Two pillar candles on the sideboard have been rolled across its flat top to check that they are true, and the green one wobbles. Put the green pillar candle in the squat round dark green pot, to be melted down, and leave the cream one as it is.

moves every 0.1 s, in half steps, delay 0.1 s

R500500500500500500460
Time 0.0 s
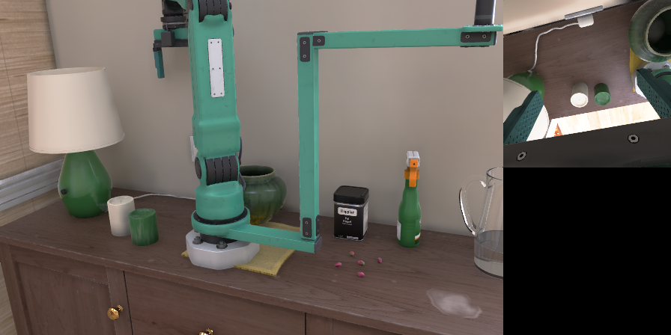C517 R449536580500600500590500457110

R512500493500500500460
R530500484500498500460
R559500470500498500475
R588500456500496500500
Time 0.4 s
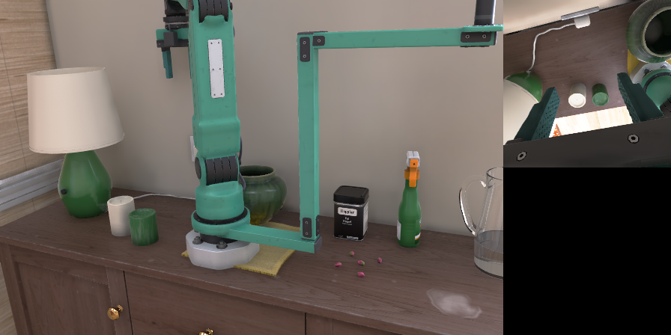C517 R452536579500600500590500457060

R608502445
R618502440500496500500
R622504438500496500500
R623506436500496500500
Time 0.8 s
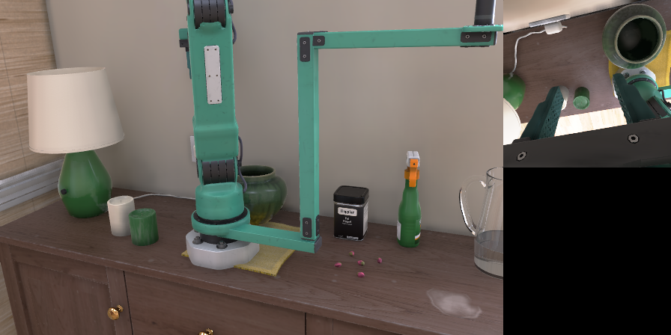C517 R471536570500600500591500459060

R622510438498496499500
R619512439498496499500
R618512440500496500500
R617514439500496500500
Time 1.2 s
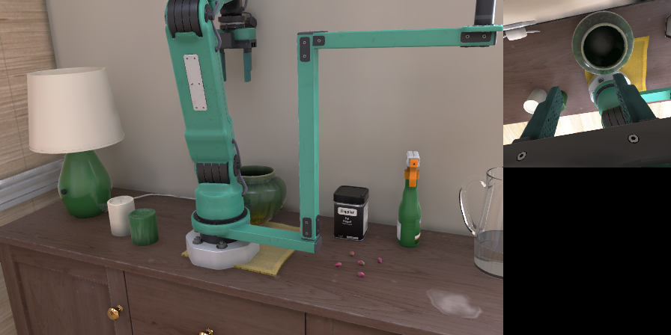C517 R491538559500600500592500461060

R617516439500496500500
R618516440500496500500
R618518440500496500500
R621520440500494500500
